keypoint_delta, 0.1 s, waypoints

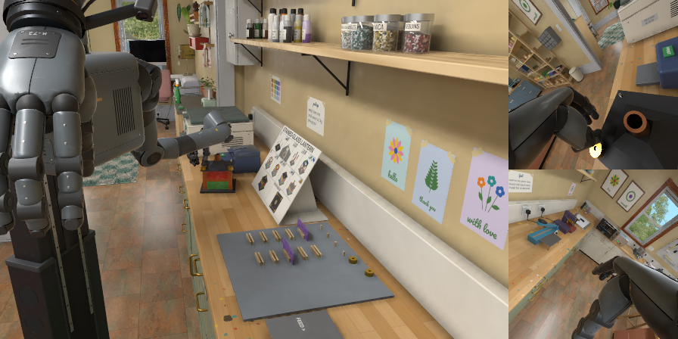R -161 129 335, -1 100 0, 19 0 -98, 96, tips 17 -13 122, 29 106 123, 6 107 125, -18 107 121. L -232 535 1654, 0 100 0, 83 0 -56, 19, tips 18 -32 123, 25 -68 124, 6 -68 125, -13 -40 67. Base. Camera 660, 0 32 95, 100 0 0

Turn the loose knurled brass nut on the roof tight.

R501501499500501499500501499t500500500 L510500480507500494493500506t499509501i500500500m500500500r500500499 B500500500
